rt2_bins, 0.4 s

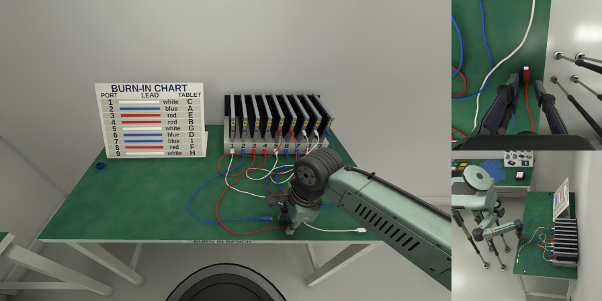R 472 -184 836, 0 0 -100, -100 -1 0, 27. Base. Head 0 43. Camera 238 0 1352, 73 0 -69, 0 -100 0

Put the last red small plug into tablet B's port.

0 128 127 116 128 128 128 215 128 128 128 128 128
